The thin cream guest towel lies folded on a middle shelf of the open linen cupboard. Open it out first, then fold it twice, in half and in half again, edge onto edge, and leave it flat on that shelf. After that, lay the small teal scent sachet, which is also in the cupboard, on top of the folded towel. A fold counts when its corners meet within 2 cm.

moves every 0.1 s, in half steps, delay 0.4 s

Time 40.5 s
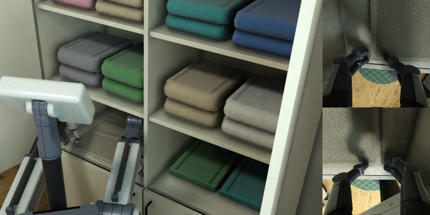C531 R487792604501600500589499454034t500473645i512525647m488525647e484740580 L405793651500600500587500452033t500526645i512475647m488475646e404738626

R492504499t500503500i500496500m500496500 L501506494t500482493i500514495m500513495
R492504499t500503501i500496501m500496501 L501504494t500483494i500513496m500513496
R492504499i500496500 L501502496t500488496i500510497m500510498
R493502497t500503501i500495500m500495500 L503502495t500493498i500507498m500506499
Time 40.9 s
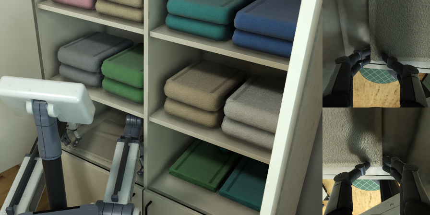C531 R486792604501600500589499453026t500478645i512521646m488521646e483740581 L406793650500600500588500452024t500521644i512480646m488480646e404738625

R491504497t500503501i500496500m500495500 L503504493t500494499i500507499m500506499
R491504497t500504501i500495500m500494500 L505506493t500494498m500506498
R492504499t500504501i500496500 L505506493t500493498i500507498m500506498
R494504499t500504501i500495500m500494500 L505506495i500508497m500507498
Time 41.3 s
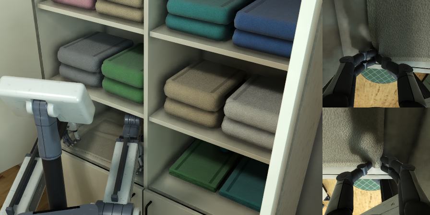C531 R484792604501600500588499453017t500483645i512517647m488517647e482740581 L406793649499600500588501452000t500505639i512492643m488492643e405738624

Rt500504500i500495500m500494500 L505506495t500493497
Rt500505500i500494500m500494500 L503506495t500493497i500509497m500508498
Rt500505500i500494499m500493499
Rt500500499i500493499m500493499 Lt500492497i500510497m500508497
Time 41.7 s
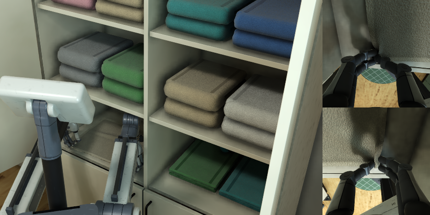C531 R483792604501600500588499453006t500488645i512512647m488511647e481740581 L407793648499600500588501452000t500504640i512493644m488494643e406738623

Ri500492499m500493499
Lt500492497i500510496m500506497
Rt500506498i500495497m500494497 Lt500492496m500507497
Rt500514495i500491495m500490495 L502506498i500511495
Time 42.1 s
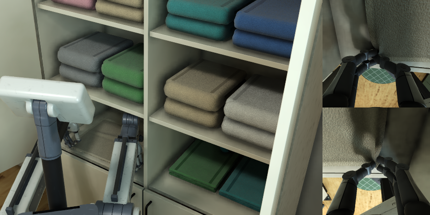C531 R482792604501600500588499453000t500491646i512509648m488507648e480740581 L407793648499600500588501452000t500502640i512494644m488497643e406738622

R500500500501502492500t500520491i500486492m500485492 L502500500505500495500t500492496
R502492502501502478500t500520490i500484492m500484491 L502490500517502489500
R503484506503502467500 L500480500526504484500m500507497
R501480508503504465500 L500476500529506481500t500492496i500508497
R503480508503504465500 L500476502531506481500
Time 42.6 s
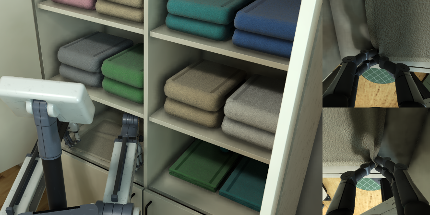C531 R483792604501600500588499453000t500489645i512506647m488504648e480740581 L407793647499600500588501452000t500502641i512494645m488497643e406738622

R503480508503502465500 L500476502531504481500m500508497
R503484506504502471500 L498480500524504486500i500508497
Lt500492496
Lm500508496
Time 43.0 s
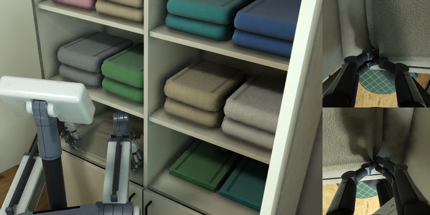C531 R484789605521598501586482452000t500491645i512505647m488504647e472739582 L408790648509598516586500450000t500500640i512499643m488498643e401736614

Lt500491496i500508496m500509496
hold
hold
R500506498500502510500t500518491i500485492m500485492 L500504498494500503500t500493496i500507496m500507496
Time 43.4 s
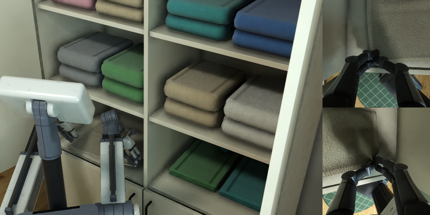C531 R485785607539592502580467450000t500491645i512506647m488504647e464739582 L408786649519593531585500447000t500500641i512499644m488498644e396736605

R499510496497502521500t500517492i500486493m500486493 L499508496487500508500t500504500i500496500m500497500
R501512496496504525500t500516492i500487493 L499510496485500510500t500520503i500482502m500483502
R501512496496504525500t500515493 L499508496485500510500t500526504i500481503m500477503
R500514498496504525500m500487494 L497508496485500508500t500524504i500480503
R500512498496502525500t500514493i500488494m500488494 L498508498485500508500i500487502
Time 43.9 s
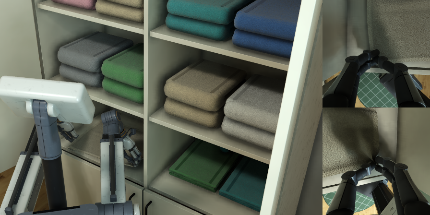C531 R485786607537593502581469449000t500491645i512506647m488504647e465739582 L408786649519594530585500447000t500500641i512499644m488498644e397736606

R501508496t500507496i500495496m500495496 L498506498491500506500i500492500m500495500
R501504496499502506500t500494499i500509499m500510499 L500502498496500503500
R501502496t500484501i500518500m500520500 Li500499500m500499500
R503500495500500500500t500482501i500519500m500521500 Lt500499501m500501500
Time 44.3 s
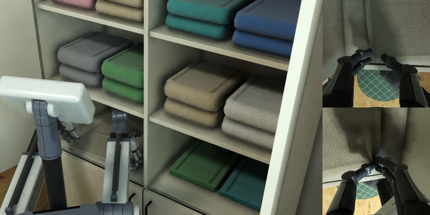C531 R484788606519598498584483448000t500491645i512505647m488504647e473738584 L408788648512597519585500447025t500522645i512482647m488479647e400735612

R505498495m500514500 Li500501500
R505498495t500495500i500506500m500506500
R505500495
R505500495
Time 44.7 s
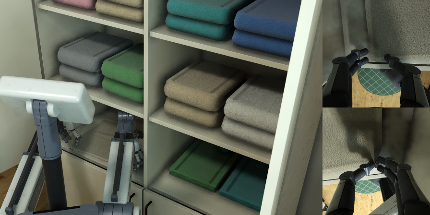C531 R484789606512599496584488447010t500485644i512513646m488512646e477738585 L407788648509598515585500447036t500527645i512474647m488474647e401735614

R505500495t500501500
R503500495
hold
hold
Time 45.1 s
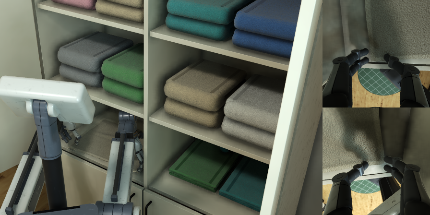C531 R486789605512599496584488448035t500473645i512525646m488525647e478738584 L407788648509598515585500447034t500526646i512475647m488475647e401735614

R510506498501492506500 L498508498489492506500
R518510499502482510500 L494514499478484512500
R518514499500482510500 L494520501478484514500
R512516498499488508500 L494522499483490511500
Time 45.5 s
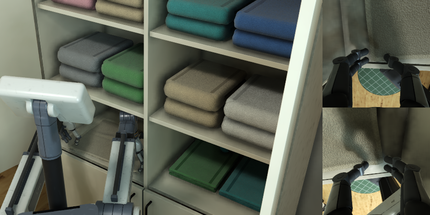C531 R486789605512599496584488448035t500474645i512525646m488525647e478738583 L407788648509598515585500447034t500526646i512475647m488475647e401735614

R500512498501496506500 L492516499
R490506500503502506500 L490506504498502500500
R486504500505504505500 L489502506500504500500
R486504500505504505500 L491502506500504500500
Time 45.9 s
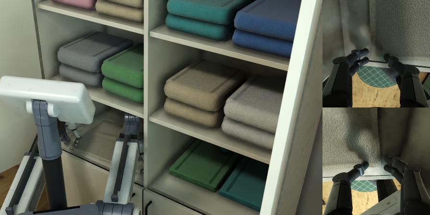C531 R489790605507600497589493455034t500474645i512525646m488525647e483739583 L406791648502600504589500454034t500526646i512475647m488475647e404736621

L494502503
R496502499500502502500 L498502500500502500500t500500499
Rt500499501
hold
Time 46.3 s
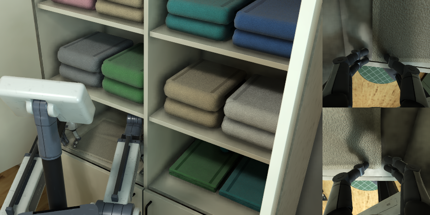C531 R488792605503600499590497456034t500474645i512525646m488525647e484740582 L405792649500600500589500454034t500526646i512475647m488475647e403737624

Rt500501500i500497500m500497500 L500502498t500497500i500503500m500502500
R498502500t500504499m500496499 L502502498t500497499i500503499m500504499
R496502501t500504500m500497500 L503502495t500498501i500504500m500504500
R494502501t500502500 L505502495t500500501i500501500m500501500
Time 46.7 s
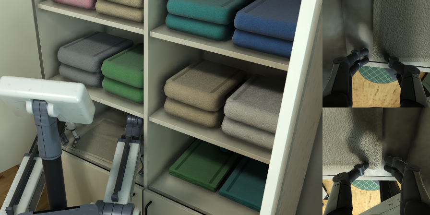C531 R487792605501600500589499454034t500475646i512525646m488525647e484740582 L404792649500600500588500453034t500527645i512475647m488475647e403737625

R494502501t500506499i500496499m500495499 L505502495t500496499i500503499m500503499
R494502501t500503500i500496500m500495500 Lt500497500i500503500m500504500
R494502501t500504500i500496500 L503502495i500502500m500502500
R496502501i500497501m500496501 L505502495t500494499i500505499m500505499
R496502501t500503500i500496500m500496500 L505502495t500488496i500509497m500509497
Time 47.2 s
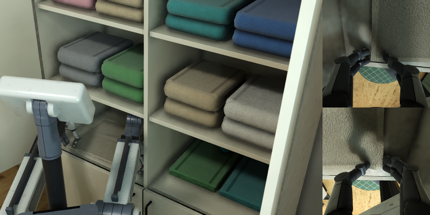C531 R486792605501600500589499454027t500478645i512523646m488522647e483740582 L405792649500600500588500453028t500524645i512478647m488479647e403737624

R494502501t500503501i500496500m500495500 L506502497t500487496i500511497m500511497
R494502501t500503501i500495500m500495500 L504502497
R494502503t500504500i500495500m500496500 L503502495t500494498i500506499m500506499
R494502503t500505500i500495500m500495500 L503502495t500495499i500505499m500505499
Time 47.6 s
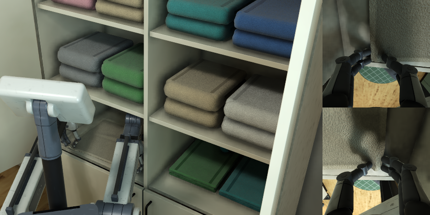C531 R485792606501600500589499454018t500483645i512519646m488517647e482740582 L406792648500600500588500453021t500520645i512481646m488482646e404737623

R494502501i500495500m500495500 L505502495t500495499m500505499
R494502501t500504500i500495500m500495500 L505500495t500494498i500505499m500505498
Rt500504500i500495500m500494499 Lt500494498m500506498
Rt500505500i500494500m500493499 Lt500493498i500506499
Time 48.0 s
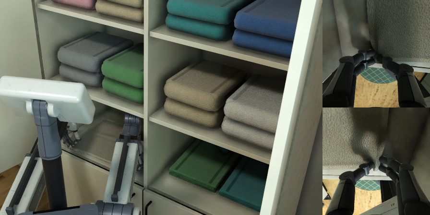C531 R484792606501600500589499454009t500487645i512514647m488512647e482740583 L407793648500600500588500453001t500509642i512491644m488491644e405738623

Rt500505500i500494500m500493499
Rt500501499i500493499m500497499 Lt500493497i500506498m500507498
Rt500504498i500495498m500495498 Lt500492497i500507498m500508498
Rt500510496i500491496m500490496 Li500507497
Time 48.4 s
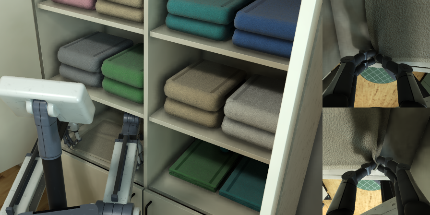C531 R483792607501600500589499454002t500491646i512509647m488509648e481740583 L408793647500600500588500453000t500508642i512492644m488492644e406738622

R500502498500500498500t500515493i500488494m500487494 L500500500502500500500m500508497
R500496502504500485500t500518492i500486493m500485493 L500492502515502494500t500491496i500508497m500509497
R503486506506500473500 L500484502526502486500
R503478506507500467500 L500478500531502481500
R503478508507500465500 L501478504533504481500t500490496
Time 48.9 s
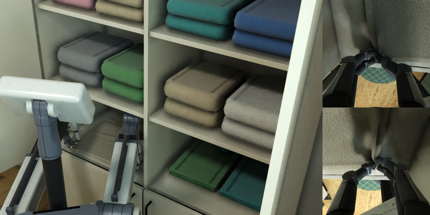C531 R483792607501600500589499454000t500490646i512507648m488508648e481740583 L408793647500600500588500453000t500508643i512492645m488492645e406737622

R504478512507500465500 L503478508536504482500
R506478515508500464500 L506476513536502482500
R511474518513496468500 L512472522533502481500i500508497m500509496
R516472524517492469500 L515470530531502481500
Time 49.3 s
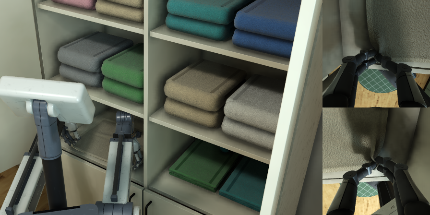C531 R484789608516599503588487454000t500492646i512507648m488507648e474738583 L408790648508599515588500452000t500508644i512493645m488493646e402736614

R519470531520488471500 L520470539533500481500
R524472537522488470500 L523470545531498481500t500489495
R529476544525488478500 L529474554526500486500i500508496
R535480553526488488500 L532480564520500489500
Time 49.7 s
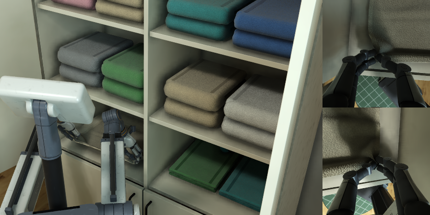C531 R486784612540591510583468453000t500492646i512507648m488507648e464738582 L410784652522590538587500450000t500508644i512493645m488493646e396736604

R542488560530490497500 L538488573515500492500m500509496
R542494560531492503500 L540492571511500494500
R528498538521494505500 L525498545
L508500515
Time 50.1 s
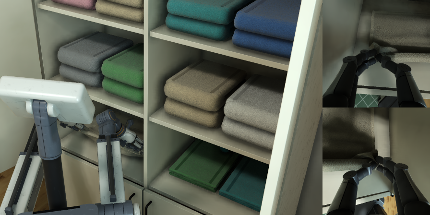C531 R491777620555579527580460455000t500492646i512507648m488507648e461739581 L415777662532576556587500450000t500508644i512493646m488493646e396738603

hold
hold
hold
hold
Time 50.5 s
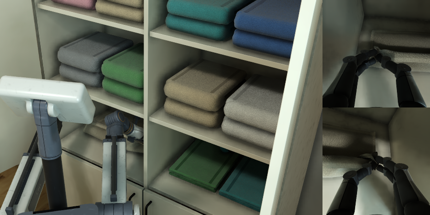C531 R498775632553572544582469453000t500492646i512507648m488507648e468740582 L423775676535570562587500450000t500508644i512494645m488493646e400738614

hold
R513512516509500509500 L508512515
R524524535517502520500 L517522532498502500500
R529530542522502525500 L522526539
R527528540522502525500 L522526537498502500500
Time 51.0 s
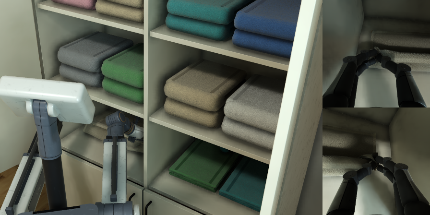C531 R498775632553572545583469453000t500492646i512507648m488507648e468740581 L423775676535570562587500450000t500508644i512494645m488493646e400738614

R526526534520500521500 L519526533
R523526533514500514500 L517524530500500502500
R519526529509500505500 L516524526
R516526526501500496500 L514526524500500502500
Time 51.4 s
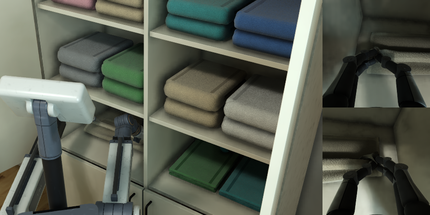C531 R503779640543573553585486449000t500492646i512506648m488507648e475743583 L426779683536571561586500449000t500508644i512494645m488493646e402741620

R514526524499500492500 L514526522500500502500
R511526520498500490500 L513524520503500504500
R508516511 L508516511
R503506504
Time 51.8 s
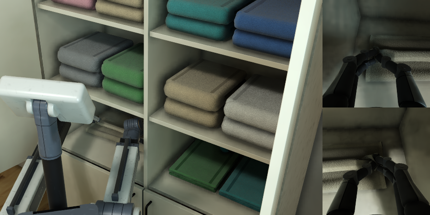C531 R507784647538571559586497449000t500492646i512506647m488507648e482747586 L430785689535572560586501449000t500508644i512494645m488493646e406745627

hold
hold
hold
hold
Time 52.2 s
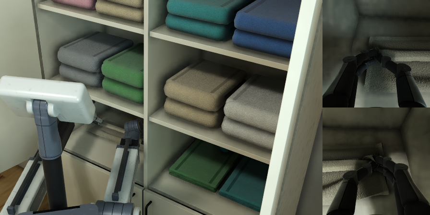C531 R509788651541570559585492449000t500492646i512506647m488507648e482751590 L432789693534572561586503449000t500508644i512494645m488493646e409749631

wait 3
Rt500514493i500489494m500487494 Lt500491496i500507497m500508497
Rt500506496i500496497m500495497 Lt500497498i500501499m500502499
Rt500497499i500505499m500504499 Lt500504501i500495501m500495501
Rt500493500i500507500m500507499 Lt500507501i500493501m500493501
Rt500493500i500508500m500507499 Lt500507501i500492501m500492501
Ri500505500 L500498498t500504501i500496501m500496501
Rt500498500i500502500m500502500 Li500498500m500499500
L500500498
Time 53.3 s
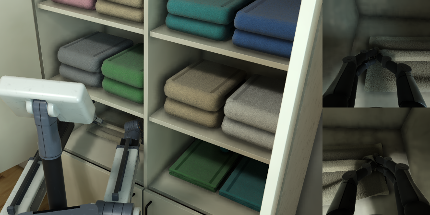C531 R509788651541570559585492449000t500491645i512508647m488508647e482751590 L432789693534572561586503449000t500509644i512492646m488492646e409749631

R506502511499500496500t500497500i500504500m500503500 L509502509508502497500t500504500i500496500m500496500
R517502534498502490500 L527502528521504491500m500496500
R526500549496502486500t500492500i500508500m500508500 L537502539532506487500t500507500i500493500m500492500
R526496551494502485500 L535500539537504488500t500506500i500494500
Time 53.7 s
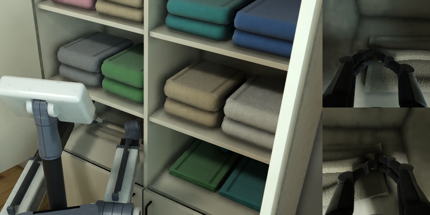C531 R509788651542570558585492449013t500484645i512514647m488515646e482751590 L432788693534572561586503449013t500516646i512486647m488486647e409748631

R523492543494502485500 L530496534537504492500
R518490536494500487500 L527492530538504496500
R512484524497500492500t500498500i500503500m500503500 L517486520530502497500t500503500i500497500m500497500
R506476509500500500500t500498500 L507480505512500498500
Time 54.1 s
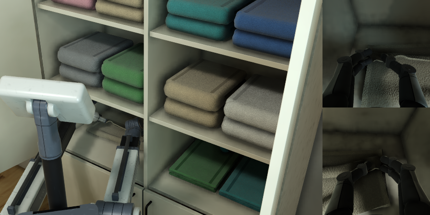C531 R512788657546568557584487448021t500480646i512519647m488518646e483752597 L437788698539561568585505447021t500520646i512482647m488482647e410754631

R494468487503500506500t500493500i500507500m500507500 L496470488492500501500t500498500i500501500m500501500
R481464467506500513500 L486466474474498504500
R467466443507500517500 L472478466466496505500
R454476416503502520500 L463496461466496505500
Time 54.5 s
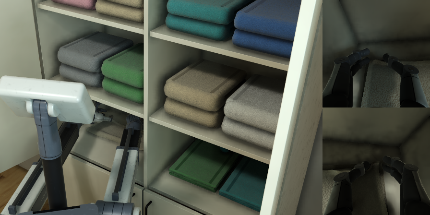C531 R517786665552566554583477448031t500475646i512523647m488523646e483751607 L442786706543541580584515447030t500525646i512477647m488477647e413762631

R446484401499502520500 L459510460468498505500i500501500
R445486397497502521500 L457514460468498505500
R459490419497500517500 L467512469474500504500
R479496459 L483506484486500502500
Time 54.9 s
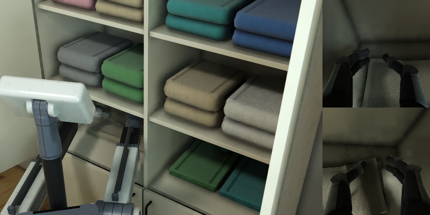C531 R513779659547569556584485448043t500469646i512530647m488530647e483744601 L440781701541553574584509447028t500523646i512478647m488478647e412752631

hold
hold
hold
R519512529492502487500t500505500i500495500m500495500 L504506497499500508500
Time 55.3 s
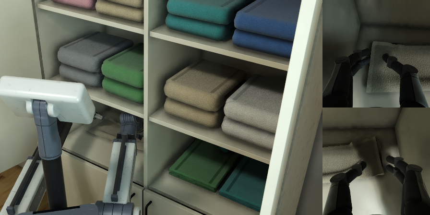C531 R503776639537575555585497447045t500469646i512530647m488530647e479740582 L432783693538569562585500447027t500523646i512478647m488478647e406746630

R538522559482502477500 L505512495501498516500
R546528574477502471500t500501500i500499500m500499500 L507516495499498518500
R548526571477502471500t500505499i500496499m500496499 L507516495499498518500
R545528570477500471500t500501500i500499500m500499500 L505514495499496518500
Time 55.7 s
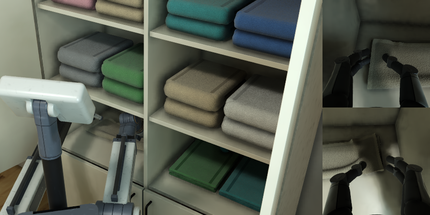C531 R502776638536576554585497447045t500469646i512530647m488530647e479739582 L431784693538570560585500447027t500523646i512479647m488478647e406745631

R545528566478500473500t500505499i500496499m500497500 L505514495499496518500
R532526548485502480500t500499500i500499500m500500501 L505514495500498514500
R519522527494502489500t500499500i500501500 L503514495
R508520513499500496500i500501500 L501514496
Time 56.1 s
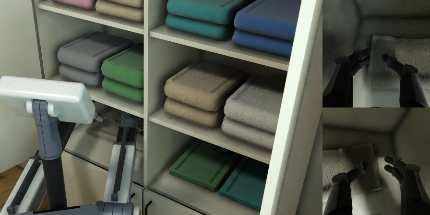C531 R511781652551575543581474448037t500473645i512526647m488526646e479743602 L432786692528575560585510448027t500523646i512479647m488478647e412745630

R505520505 L500512498
R502512502 L500508498
L500504498
hold
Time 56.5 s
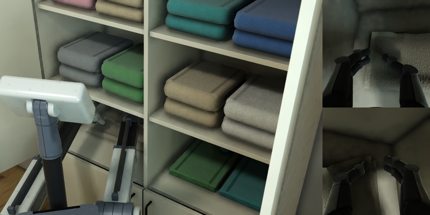C531 R518786663562571534576456452033t500474645i512524646m488525647e480748618 L433789692520577560584518450027t500523646i512479647m488478647e417746630

hold
hold
Rt500499501
L498502498498500500500
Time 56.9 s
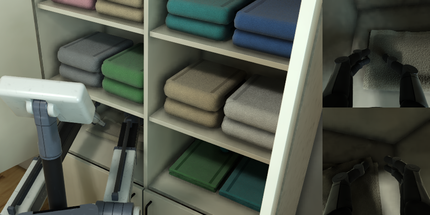C531 R519789664562571534576456452034t500474645i512525646m488525647e480750619 L433791692520577561584518450027t500522646i512479647m488478647e417748630

L498504498
L498506500
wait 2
L500504500
hold
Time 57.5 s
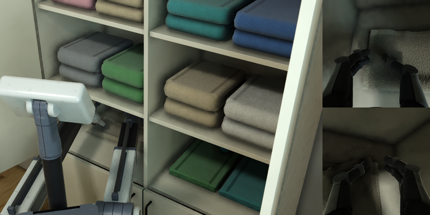C531 R519789664562571534576456452034t500474646i512525646m488525647e480750619 L433791692520578560584517449027t500522646i512479647m488478647e417748630

hold
R505502493 Lt500501500
R508502489
R510502484t500499500
R510502484
R510502484
R508502489
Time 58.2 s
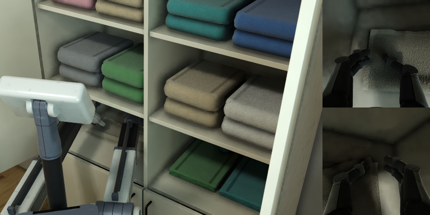C531 R520789663562571534576456452034t500474646i512525646m488525647e481750618 L433792692520578560584517449027t500523645i512479647m488478647e417748630

R505502493
hold
Rt500501500
R500502498
